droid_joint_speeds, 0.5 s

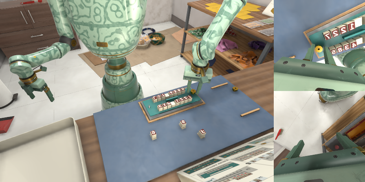R joints 6 -1 12 101 134 127 123, 365 -303 2, 0 0 -100, 0 100 0, 110. L joints 6 92 -53 116 -130 51 19, 240 461 57, 0 0 -100, -8 -100 0, 31. Torso joints 375. Base. Camera 829 348 585, -70 -19 -69, -22 97 -5

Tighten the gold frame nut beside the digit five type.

[0.00, 0.00, 0.00, 0.00, 0.00, 0.00, 0.00, 0.00, 0.03, 0.00, -0.03, 0.00, 0.00, -0.01, 2.12, 0.71, 0.000, 0.000, 0.000, 0.000]
